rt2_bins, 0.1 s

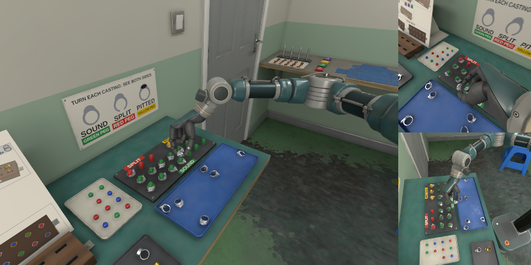R 606 -184 117, -16 46 -88, 99 9 -13, 10, tips 15 29 124, 15 65 126, 7 44 72, -10 40 64, -21 39 58. Base. Camera 322 292 550, 35 -76 -55, -90 -43 1

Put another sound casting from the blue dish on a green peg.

0 132 113 121 105 120 136 255 128 128 128 128 128 128 128 128 128 128 128 128 128 128 128 128 128 128
